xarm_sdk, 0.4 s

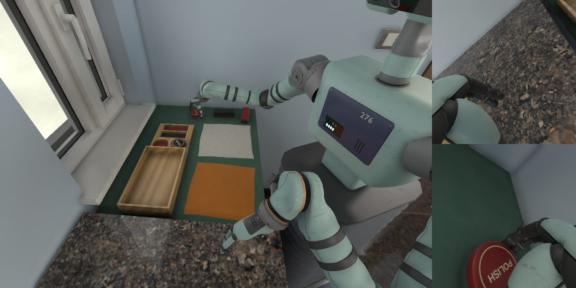R 337 -668 25, 0 0 -100, 44 -90 0, 69, tips 13 -1 104, 18 80 105, 4 81 105. L 421 114 155, 0 0 -100, -100 0 0, 81, tips 13 10 103, 18 -89 104, 3 -90 105. Base. Camera 550 297 663, -24 -71 -66, -95 33 0
right.set_servo_cartesian([337.4, -668.3, 25.1, -179.8, -0.2, 26.3])
right.set_gripper_position(728)
right.move_thumb(13.0, -0.9, 104.4)
right.move_index(17.8, 80.0, 105.4)
right.move_middle(3.6, 81.4, 105.4)
left.set_servo_cartesian([420.7, 113.8, 154.9, 179.9, 0.1, -90.0])
left.set_gripper_position(850)
left.move_thumb(12.8, 10.3, 103.3)
left.move_index(17.8, -89.0, 104.3)
left.move_middle(3.4, -89.5, 105.2)
base.move(0.0, 0.0, 0.0)

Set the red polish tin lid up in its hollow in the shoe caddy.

right.set_gripper_position(491)
right.move_thumb(13.0, 15.3, 104.7)
right.move_index(17.8, 69.6, 106.3)
right.move_middle(3.6, 73.6, 105.4)
left.set_servo_cartesian([420.7, 113.8, 154.9, 179.9, 0.0, -90.0])
base.move(-0.1, 0.0, 0.0)
